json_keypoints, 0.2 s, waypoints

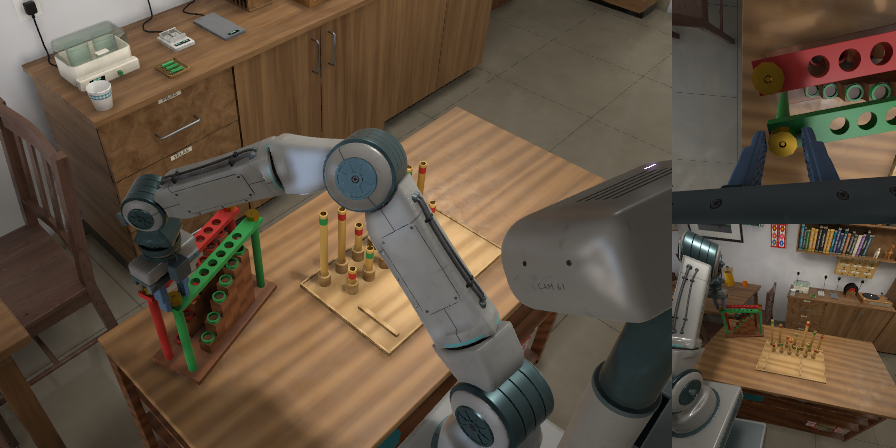R 613 168 236, 0 0 -100, 14 -99 0, 34. Base. Camera -96 516 1119, 49 -53 -69, -74 -68 0
{"arm": {"points": [612.6, 168.0, 356.2, 608.9, 195.1, 236.3, 616.4, 141.5, 236.1]}, "base": [0.0, 0.0, 0.000]}

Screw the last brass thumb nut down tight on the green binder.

{"arm": {"points": [612.5, 168.1, 356.1, 611.3, 178.4, 236.1, 613.9, 158.5, 236.1]}}
